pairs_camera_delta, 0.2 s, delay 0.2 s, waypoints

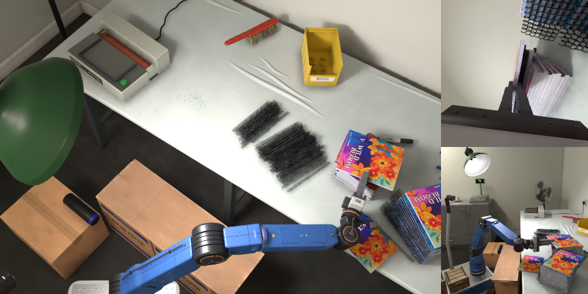R 558 112 1865, 41 -77 48, 0 53 85, 9. Camera 1759, 1 -53 -85

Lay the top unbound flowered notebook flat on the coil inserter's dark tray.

position x=+0 y=-16 z=-25 rotation rx=-0.1 ry=+0.0 rz=-0.1 grip=-9
